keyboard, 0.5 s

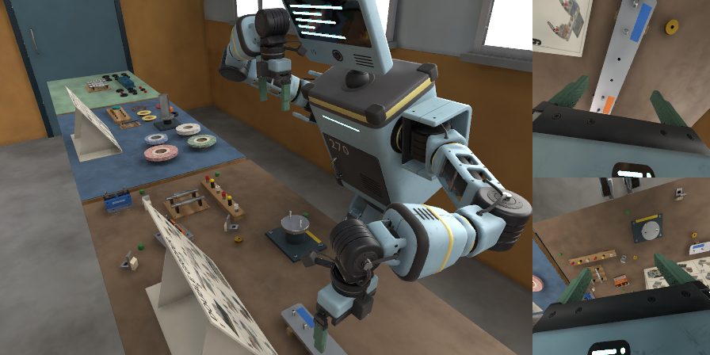R 12 301 1037, 0 100 0, 50 0 -86, 110. L 126 597 500, -3 100 7, 78 -2 62, 110. Base. Camera 701, -2 47 88, 100 3 0

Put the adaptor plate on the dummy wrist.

L> a21 r6 w2 k4 e8 l2
